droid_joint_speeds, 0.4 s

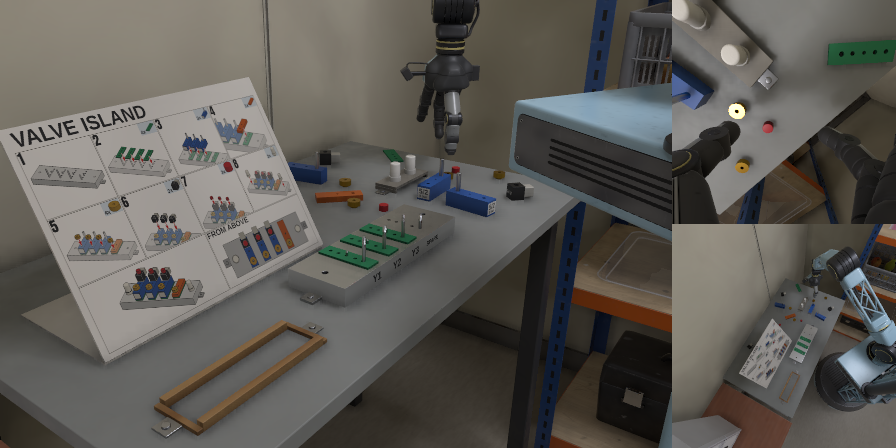R joints -11 53 -25 93 32 41 -9, 777 -77 77, 1 0 -100, 94 -35 0, 92, tips 0 -64 176, 30 124 157, 0 51 178, -30 125 157. Torso joints 548. Base. Camera -406 702 460, 84 -37 -39, -40 -91 -1

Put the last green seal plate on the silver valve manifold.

[-0.10, 0.08, -0.13, -0.15, 0.09, 0.14, 0.51, 0.59, 0.000, 0.024, 0.000, 0.000, 0.000, 0.000, 0.000, -0.035, -0.042, 0.000, 0.000, 0.000, 0.000, 0.000, 0.000, 0.000]
